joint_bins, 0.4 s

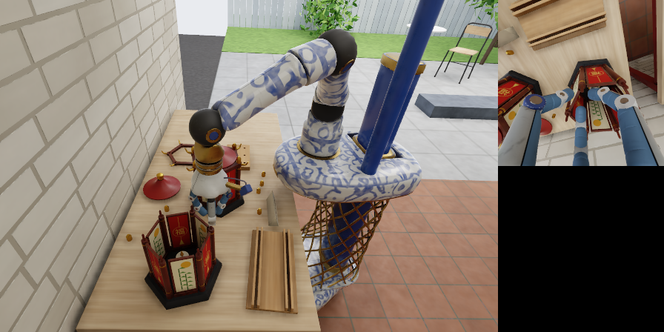R joints -66 43 -43 86 30 64 -13, 473 315 234, 1 -1 -100, 87 50 0, 26, tips 0 -21 147, 18 10 147, -18 10 147. Torso joints 592. Base. Camera 485 822 765, -16 -79 -60, -99 17 4

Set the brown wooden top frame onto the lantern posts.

128 127 128 127 127 130 129 47 128 128 128 128 128 128 128 128 128 128 128 128 128
